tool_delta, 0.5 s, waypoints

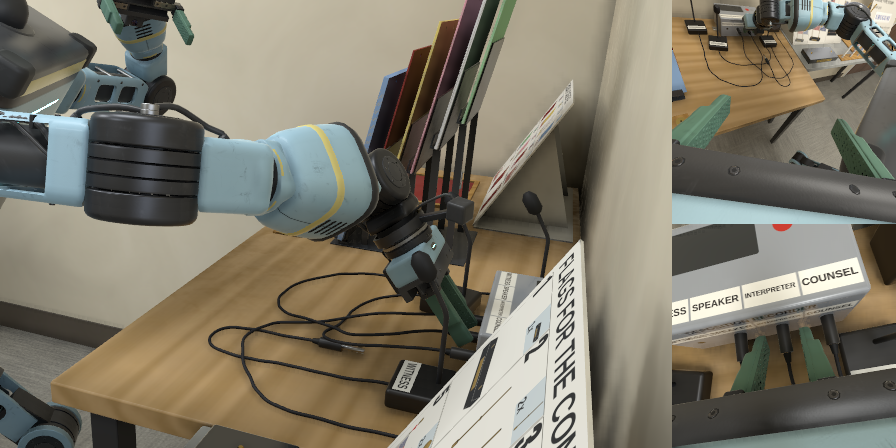R 179 383 746, 59 78 -19, -31 0 -95, 34. L -293 80 1144, 46 50 -73, -79 -14 -59, 110. Camera 434, 2 33 94, 100 -6 0

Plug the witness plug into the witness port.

R456512428500502501500 L500500500
